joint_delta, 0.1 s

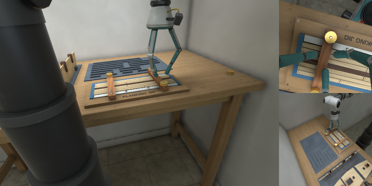R joints -7 44 -13 125 -139 100 123, 288 -238 882, 0 0 -100, 0 100 0, 37, tips 0 -25 200, 21 12 199, -22 12 200. Torso joints 527. Base. Camera -201 -196 1070, 87 6 -49, 4 -100 -6

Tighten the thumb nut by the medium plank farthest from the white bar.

R603521410446533482258500t500500500i500500500m500500500 B500500500
